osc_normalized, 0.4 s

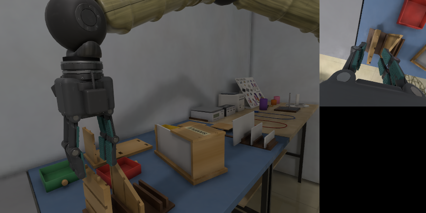R 699 386 167, 5 -3 -100, -36 -93 1, 44. Base. Camera 450 597 306, 44 -88 -16, -90 -44 -5

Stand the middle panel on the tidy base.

[-0.001, 0.000, -0.255, 0.000, 0.000, 0.000, 0.46, 0.000, 0.000, 0.000]
